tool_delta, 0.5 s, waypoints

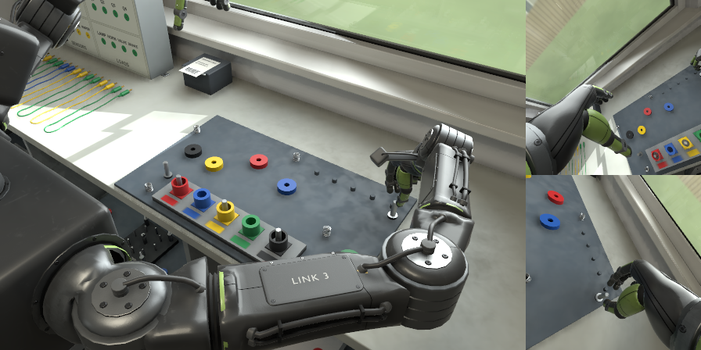R 267 630 668, 0 100 -1, -5 1 100, 26, tips 15 26 124, 24 67 126, 7 67 125, -10 40 66, -22 39 59. L -116 284 784, 0 100 0, -61 0 -79, 96, tips 15 12 123, 21 -106 124, 4 -106 125, -13 -107 122, -28 -104 102. Base. Camera 709, -2 65 76, 100 2 0

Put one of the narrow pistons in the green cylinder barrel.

R498501525500500500501t500500500i500500500m500501500r500500499l500500500 L500500500500500500500 B500500500
